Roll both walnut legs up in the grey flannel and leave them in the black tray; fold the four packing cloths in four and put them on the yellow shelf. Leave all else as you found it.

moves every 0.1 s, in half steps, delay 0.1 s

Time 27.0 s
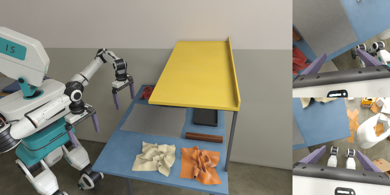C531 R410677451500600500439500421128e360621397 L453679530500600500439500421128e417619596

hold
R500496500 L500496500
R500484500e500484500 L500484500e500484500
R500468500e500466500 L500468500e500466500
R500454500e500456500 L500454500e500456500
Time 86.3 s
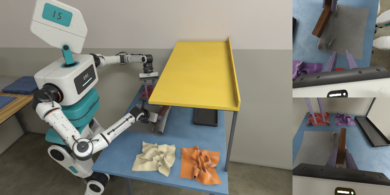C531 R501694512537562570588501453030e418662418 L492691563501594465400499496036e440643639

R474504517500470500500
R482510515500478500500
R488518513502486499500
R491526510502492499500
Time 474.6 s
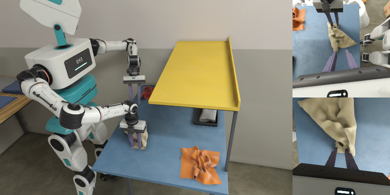C531 R470709464501600500596499474032e420614414 L469675522496590458400500510037e460614625

hold
R496510499
hold
R496510499501500502495
hold
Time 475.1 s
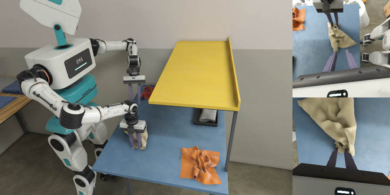C531 R470709464501600500596499474027e420614414 L469675522496590458400500510037e460614625

hold
hold
R496510499499500503494
hold
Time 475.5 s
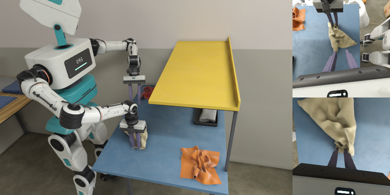C531 R470709464501600500596499474023e420614414 L469675522496590458400500510037e460614625

hold
hold
R496512499501500502495
R496510499
hold
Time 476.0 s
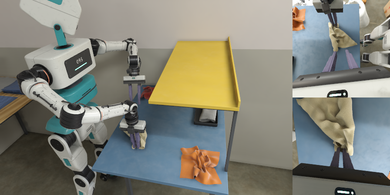C531 R470709464501600500596499474013e420614414 L469675522496590458400500510037e460614625

hold
R496510499499500503494
R496510499499500503494
hold
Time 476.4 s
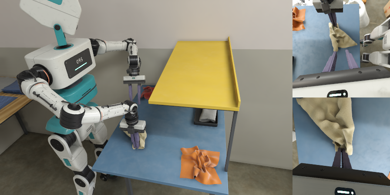C531 R470709464501600500596499473005e420614414 L469675522496590458400500510037e460614625

hold
hold
hold
hold
hold
hold
hold
hold
hold
hold
hold
R496508499
R496510499
hold
hold
hold
hold
hold
hold
hold
hold
R496508499
hold
R496510499
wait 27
R496508499 L500500500500500500507
hold
hold
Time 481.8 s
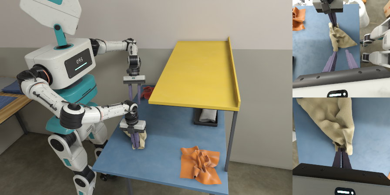C531 R470709464501600500596499473005e420614414 L469675522496590458400500510037e460614625

hold
R496506499
R496502499
R498496501
R498490501501500502495 L499500498498500501500
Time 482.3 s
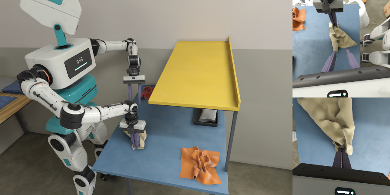C531 R469709464501600500596499474004e420614414 L469675522496590458400500510044e460614625

R498478501502500499500 L501500497492502503500
R498466501504500499500 L502498499484506503500
R497452503506500500500 L504496501478506503500
R493438505506500500500 L507496502476506504500
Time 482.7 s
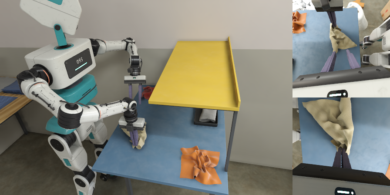C531 R469704464501600501596499473003e419612412 L469675522494588452401499512044e458613627

R491428503506500500500 L510496503476508504500
R489420504506500500500e486458479 L511494502476508504500
R489416504504500501500e490456482 L511494502476508504500
R491416503504500501500e486458484 L511494502476506504500
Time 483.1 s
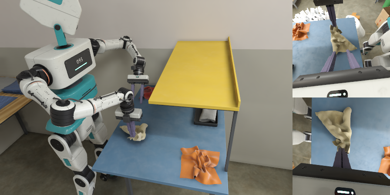C531 R467689465502600506596500474002e416605407 L471674522488578438402499517044e452611633

R491418503506498500500e486462484 L511496500478506503500
R492422503508500499500 L509496497478506503500
R493424505508500499500 L506496494480504503500
R492426503508500499500 L504498494484504502500
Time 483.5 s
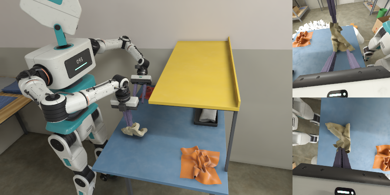C531 R465671466503599511597500474002e413596404 L473673522483565426403499522044e449611635

R492426503508500499500 L504500492486502503500
R494426502510500499500 L505500490485502505500
R495424504510500499500e483470489 L504502488484502503500
R494424502510500499500e482468490 L502502487486502503500
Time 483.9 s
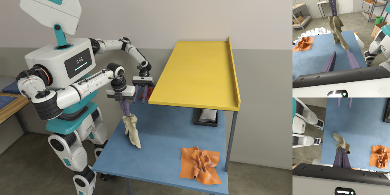C531 R464652467504598518596501474002e409591401 L475673520479554419403499525044e449614635

R494424502509500497500 L501504485486500503500
R494424500509500497500 L503504484486500503500
R494428502510500499500 L500504483487502505500
R496434501508500499500 L501504485487502505500e507516489
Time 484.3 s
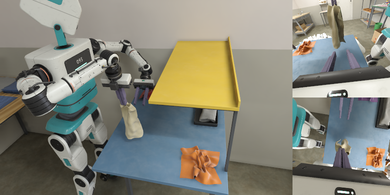C531 R462635467507597525597500474002e405585399 L475673517477545414403500525044e449618633

R497444499506500498500 L502504487488500502500
R497460499506500498500 L500502489492500501500
R498476501
L499500496
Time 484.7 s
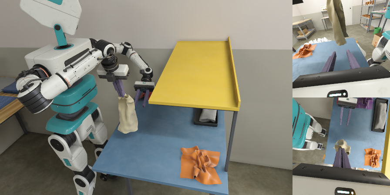C531 R461624467508595530596500474002e403581398 L475674514476538411403500526044e450621631

hold
hold
hold
hold
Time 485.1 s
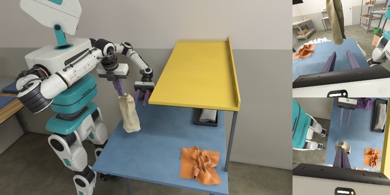C531 R461624467508595530597500474002e403581398 L475674514476538411403500526044e450622631

hold
hold
hold
hold
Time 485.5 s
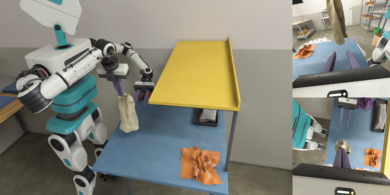C531 R461624467508595530597500474002e403581398 L475674514476538411403500526044e450622631

hold
hold
hold
hold
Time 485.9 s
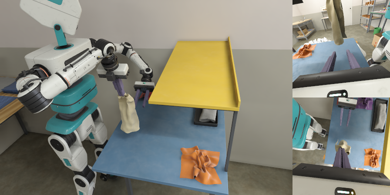C531 R461624467508595530597500474002e403581398 L475674514476538411403500526044e450622631

hold
hold
hold
hold
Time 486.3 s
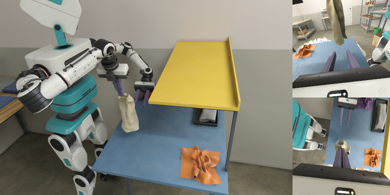C531 R461624467508595530597500474002e403581398 L475674514476538411403500526044e450622631

hold
hold
hold
hold
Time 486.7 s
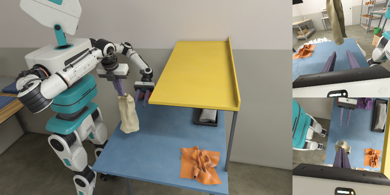C531 R461624467508595530597500474002e403581398 L475674514476538411403500526044e450622631

hold
hold
hold
hold
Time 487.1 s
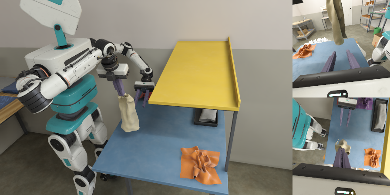C531 R461624467508595530597500474002e403581398 L475674514476538411403500526044e450622631

hold
hold
hold
hold
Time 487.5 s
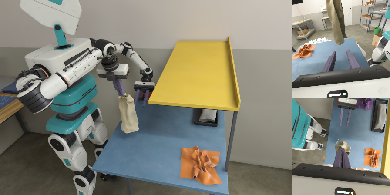C531 R461624467508595530597500474002e403581398 L475674514476538411403500526044e450622631

hold
hold
hold
hold
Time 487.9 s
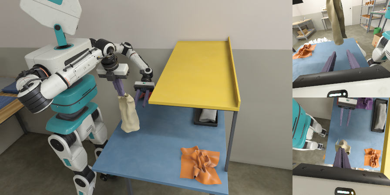C531 R461624467508595530597500474002e403581398 L475674514476538411403500526044e450622631

hold
hold
hold
hold
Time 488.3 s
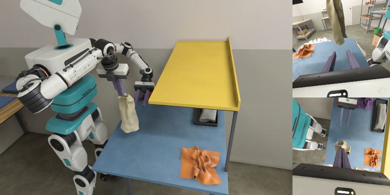C531 R461624467508595530597500474002e403581398 L475674514476538411403500526044e450622631

hold
hold
hold
hold
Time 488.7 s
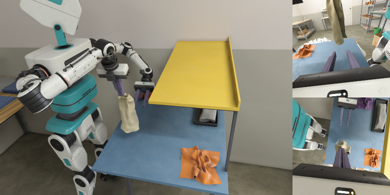C531 R461624467508595530597500474002e403581398 L475674514476538411403500526044e450622631

hold
hold
hold
hold
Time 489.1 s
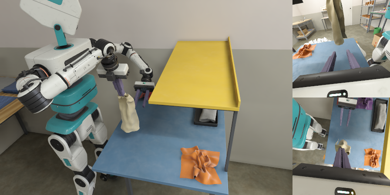C531 R461624467508595530597500474002e403581398 L475674514476538411403500526044e450622631

hold
hold
hold
hold
hold
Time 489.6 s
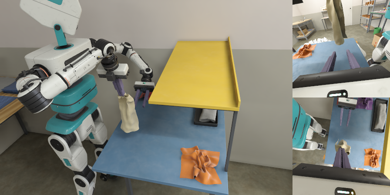C531 R461624467508595530597500474002e403581398 L475674514476538411403500526044e450622631

hold
R500500500500506500500 L499500498498500501496
R500498500501512502500 L498502494
R500498500499518503500 L499502492
R502498499499524503500e496484499 L499502490498500501500
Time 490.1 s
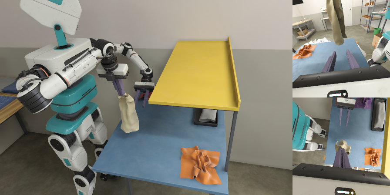C531 R462624467508595530596501471002e403581398 L475674513476537410403500526042e450622631

R503498501499528503500 L498500488
R503496501499532503500 L497500486496500501500
R500498500497532503500 L499500485
R500498500499530503500 L500502487498500501500
